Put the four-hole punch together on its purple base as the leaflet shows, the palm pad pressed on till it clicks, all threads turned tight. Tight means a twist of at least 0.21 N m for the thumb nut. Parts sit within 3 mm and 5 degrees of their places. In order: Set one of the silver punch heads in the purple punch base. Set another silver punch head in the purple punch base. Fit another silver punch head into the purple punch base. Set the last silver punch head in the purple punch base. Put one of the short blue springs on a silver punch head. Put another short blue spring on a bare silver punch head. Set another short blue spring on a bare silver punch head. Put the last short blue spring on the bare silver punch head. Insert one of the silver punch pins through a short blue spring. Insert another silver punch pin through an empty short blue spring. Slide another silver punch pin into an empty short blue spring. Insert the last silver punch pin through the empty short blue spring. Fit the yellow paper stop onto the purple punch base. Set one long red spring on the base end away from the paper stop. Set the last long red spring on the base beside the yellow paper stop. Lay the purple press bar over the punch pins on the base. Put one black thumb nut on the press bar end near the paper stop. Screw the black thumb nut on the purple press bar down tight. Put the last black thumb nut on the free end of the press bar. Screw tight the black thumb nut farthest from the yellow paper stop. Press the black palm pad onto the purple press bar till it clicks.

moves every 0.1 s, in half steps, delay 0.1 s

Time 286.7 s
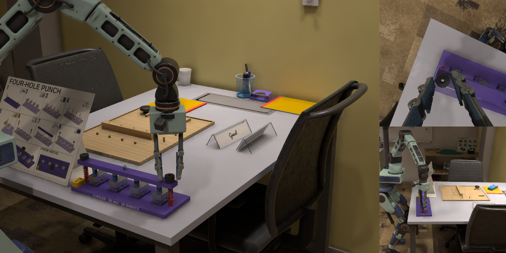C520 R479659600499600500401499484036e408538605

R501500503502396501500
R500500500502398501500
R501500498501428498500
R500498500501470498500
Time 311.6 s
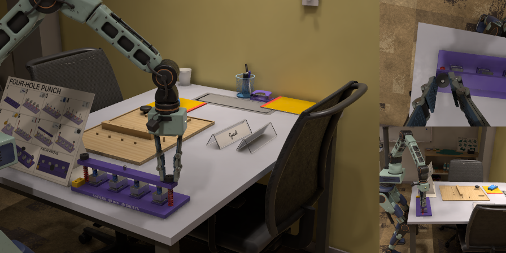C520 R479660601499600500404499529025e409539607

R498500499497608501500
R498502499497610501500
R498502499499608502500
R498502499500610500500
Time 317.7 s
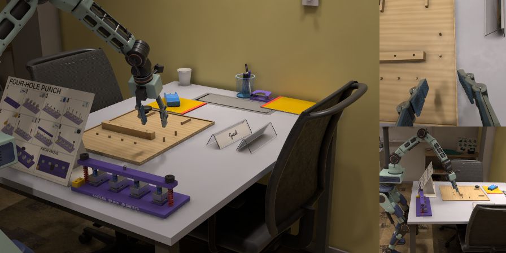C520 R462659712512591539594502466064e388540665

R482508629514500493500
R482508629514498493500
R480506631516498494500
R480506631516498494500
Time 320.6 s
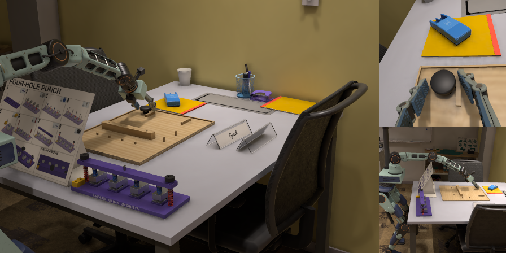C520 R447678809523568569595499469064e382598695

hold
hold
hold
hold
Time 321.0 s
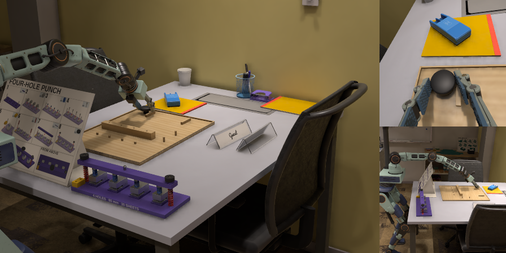C520 R447678809523568569595499469050e382598695

hold
R500488500
R500464500
R501434488
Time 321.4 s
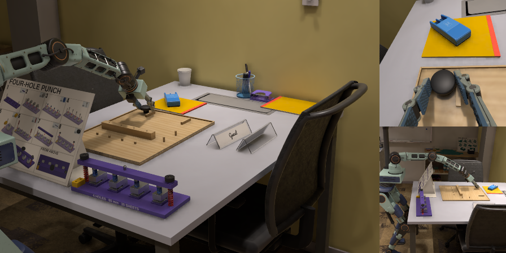C520 R447677809523568569595499469050e382597695

R500410467e484388492
R501408433
R500428402497502501500
R499454382
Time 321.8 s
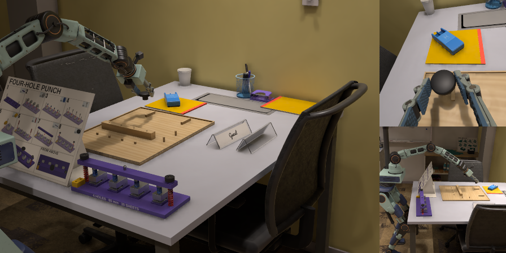C520 R447659799524568570595499468050e381574692

R496472372e536388413
R495480367e529406413
R495484367498500503500e507420428
R493486369
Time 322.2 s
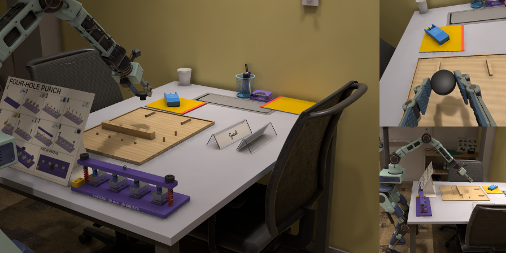C520 R447652772525568569595499467050e387549675

R495486370499500502500
R498484369
R499484367499502502500
R500484370
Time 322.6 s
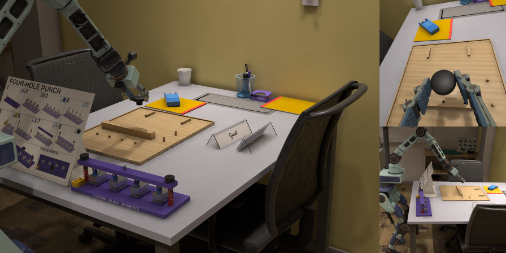C520 R446648743525568569594499466050e384535662

R500484370
R501482369
R501482369499502502500
R499484367
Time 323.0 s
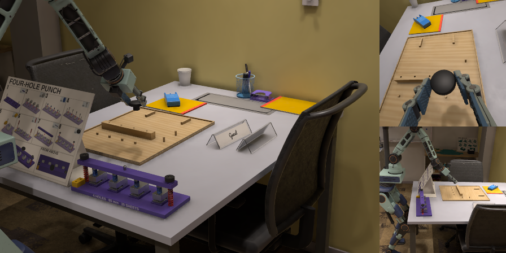C520 R446644715526568569594500465050e382525649

R498482369
R501482369500502500500
R502482367
R501484369
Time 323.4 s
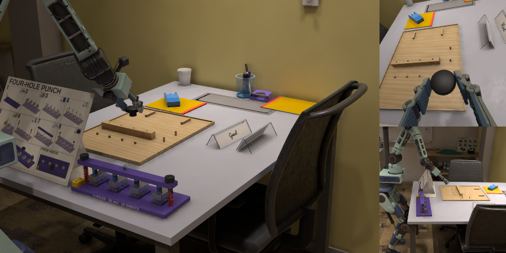C520 R445640687527568568593499464050e379519636

R501484369499500502500
R499482367499502502500
R499482367
R499484367
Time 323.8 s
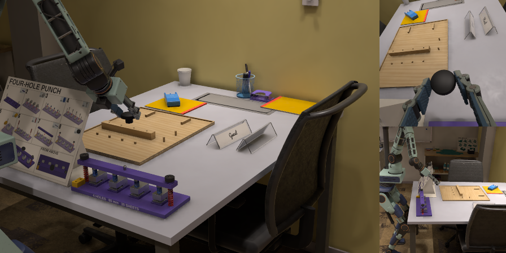C520 R445635658528568568593499463050e377516625

R500488366499502502500
R501504369
R501528376
R499560403
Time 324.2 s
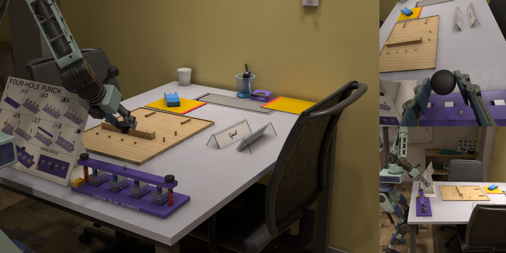C520 R445634630528568568592499462050e381517617

R499586447e590558480
R499586480e576556490
R499564494
R499532497
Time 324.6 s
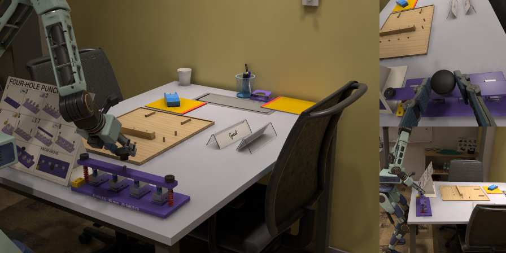C520 R445651620528568568593500462050e399528612

R498510499
R500502500
hold
hold
R500502500
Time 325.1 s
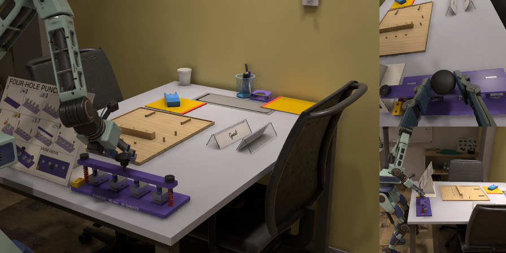C520 R445653620528568567592500462050e402531612

R500504500503500499500
R501508498
R501510498
R502510501
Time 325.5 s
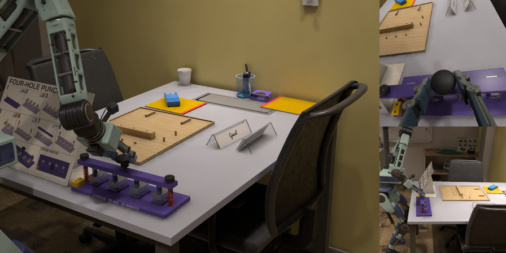C520 R445655620528567568592500462050e403532611

R500510500
R500510500
R500510500
R500510500
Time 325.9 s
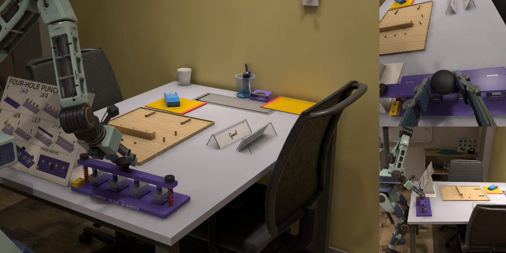C520 R445657620528567568592500462050e405534611

R500510500
R500514500
R500518500
R500518500
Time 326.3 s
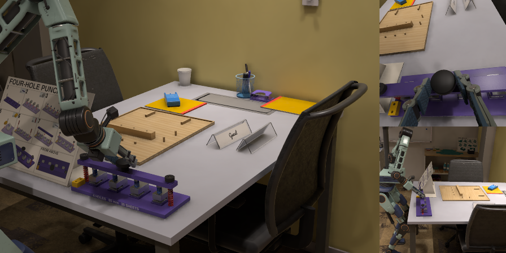C520 R445658620529566569592500462050e406535610

hold
R502502501499500502500
hold
hold
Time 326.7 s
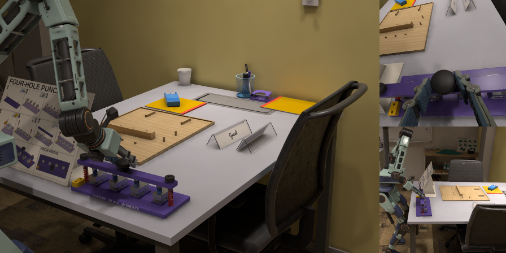C520 R445658620529566569592500462050e406535610

hold
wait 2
R502500501497500501500
R502498501
hold
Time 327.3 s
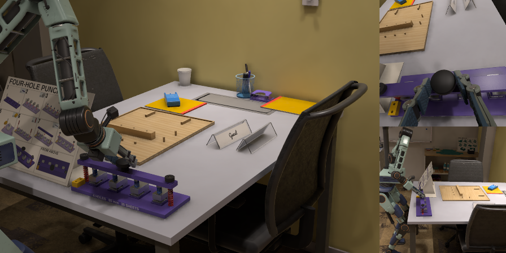C520 R445658620529567568592500462050e405535610

hold
R502498501500500500535
hold
hold
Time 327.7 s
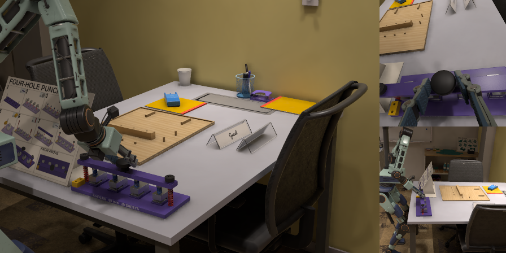C520 R445657620528567568592500462056e405534611

R499500497
hold
hold
R500490500
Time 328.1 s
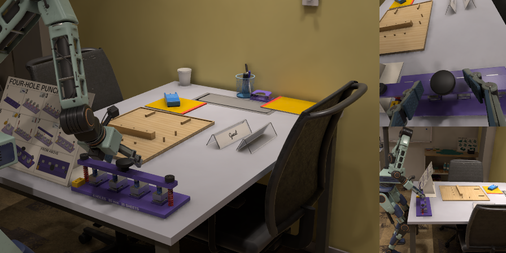C520 R445657620529567568592500462085e405534610

R500468500
R496440495
R493416486
R489408473
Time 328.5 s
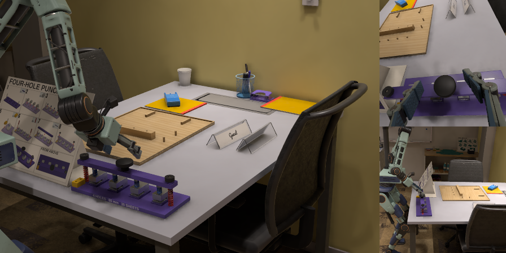C520 R445648619529567568592499462085e400529611

R487412465
R488432468
R491454477
R496476488
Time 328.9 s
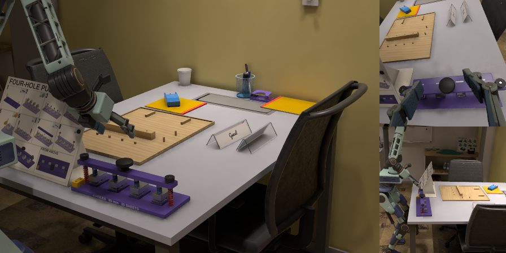C520 R442631612529567568592499462085e385520611

R499492494
hold
R500500500500500500500
hold
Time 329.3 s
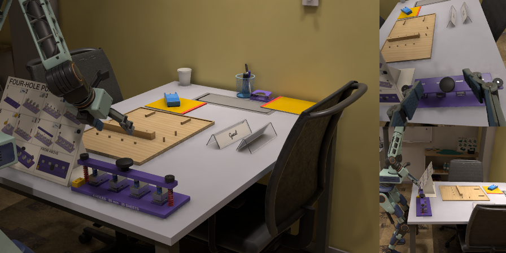C520 R442629611528567568592500462085e383519610

hold
hold
hold
hold
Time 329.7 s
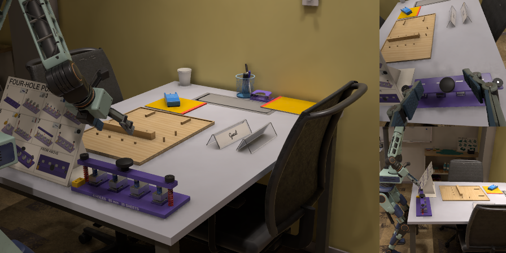C520 R442629611529567568592500462085e383518610

hold
hold
hold
hold
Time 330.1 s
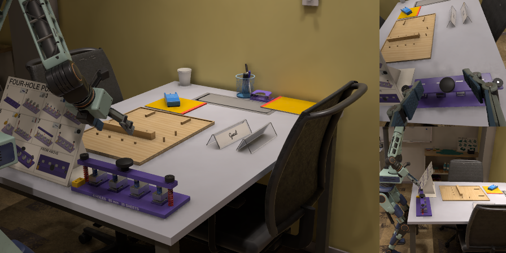C520 R442629611529567568592500462085e383519610

done
